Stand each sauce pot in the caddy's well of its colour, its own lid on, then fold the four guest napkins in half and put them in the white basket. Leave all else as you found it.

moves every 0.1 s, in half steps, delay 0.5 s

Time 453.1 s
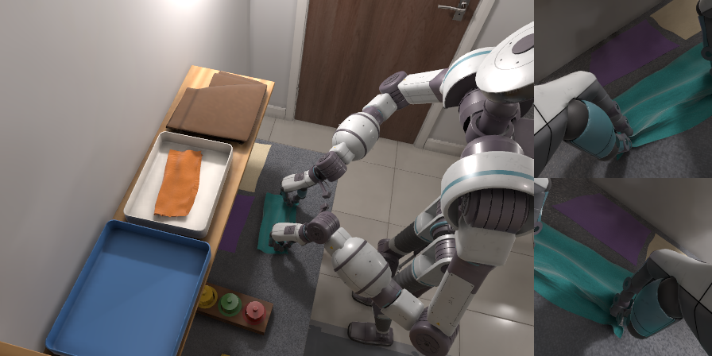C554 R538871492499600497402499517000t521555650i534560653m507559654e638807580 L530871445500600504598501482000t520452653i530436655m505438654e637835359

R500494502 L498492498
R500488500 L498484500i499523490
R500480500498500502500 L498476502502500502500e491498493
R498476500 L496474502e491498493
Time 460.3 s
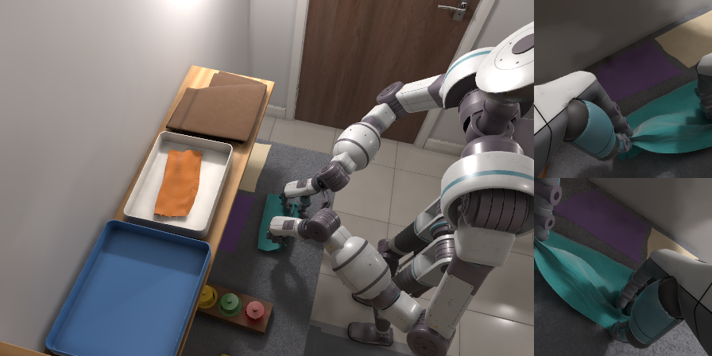C554 R541871485499600497404500529022t521534654i529576655m506576655e636813572 L528858446499599513598504481000t519452653i529437655m505438654e634834357

Rt500505500i500498499m500495500
Rt500506500m500495500
Rt500505500m500494500
Rt500506500
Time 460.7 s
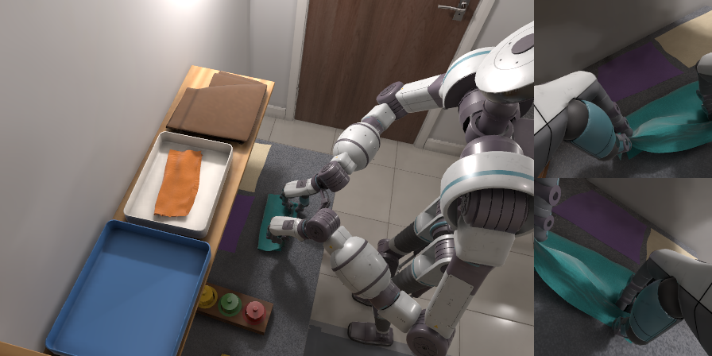C554 R540871485498600497404499529009t521542653i530571656m506570655e636813572 L528858446499599513598504481000t519452653i529437655m505438654e634834357

Rt501512496i500491497m500495497
Rt502525491i500483494m501492495
Rt504534485i499477491m501488493
Rm501488494
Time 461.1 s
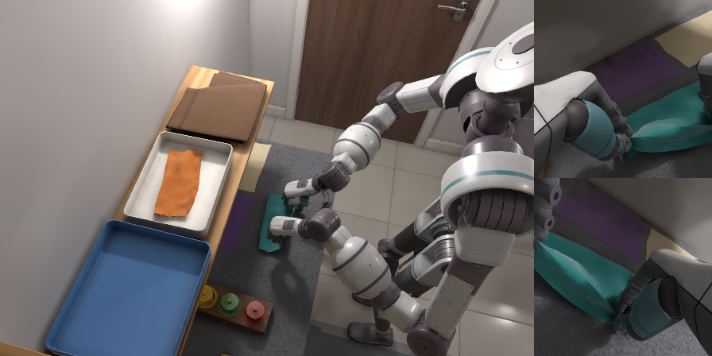C554 R541871485499600497404499529001t522546654i530568655m506565655e636813572 L528858446499599513598504481000t519452653i529437655m505438654e634834357

hold
hold
hold
hold
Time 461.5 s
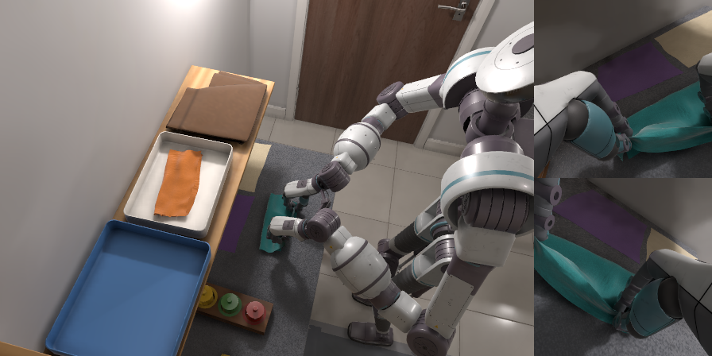C554 R541871485499600497404500529000t522546654i531565654m506564655e636813572 L528858446499599513598504481000t519452653i529437655m505438654e634834357

hold
hold
hold
hold
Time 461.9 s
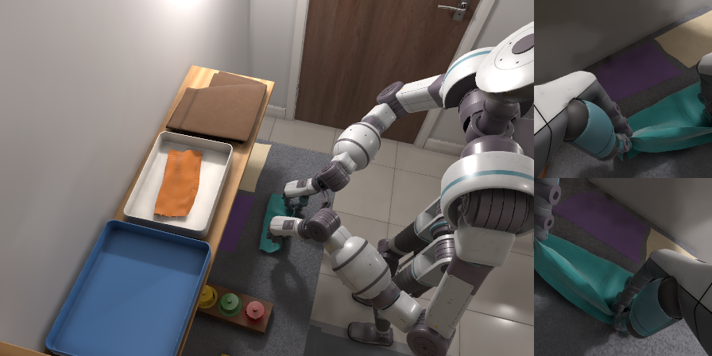C554 R540871485499600498404500529000t523546654i533564654m506563655e636813572 L528857446499599513598504481000t519452653i529437655m505438654e634834357

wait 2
R500504500
R500498502 L498500502
R499490506498498502500 L498496502
R499480508 L498494500
R499470510498498504500 L498494500
R497468510498496504500e500482522 L498492502
R497466512496496502500e497480524 L498490502498502500500
R495466512496496502500e498480520 L498490502498502502500
R493466511498496502500 L498488502498502502500
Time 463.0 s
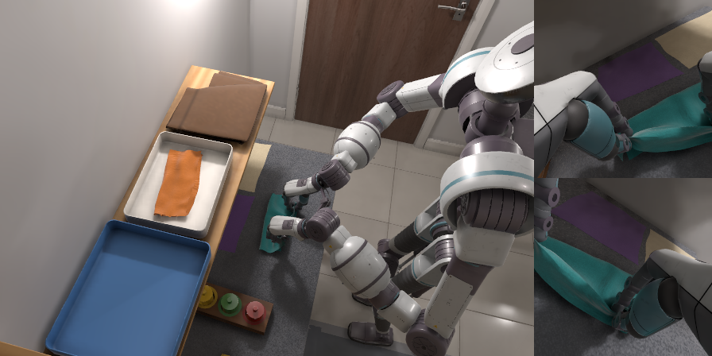C554 R540869486498600497404499529000t523546654i533564654m506563655e636812573 L527857446499599513598504481000t519452653i529437655m505438654e634834357

R493466511498496502500 L498484502498502502500
R493470509500498502500 L496486502498502502500
R491468509500498502500 L494484501
R489466507500498502500t503532486 L494482501500502502500
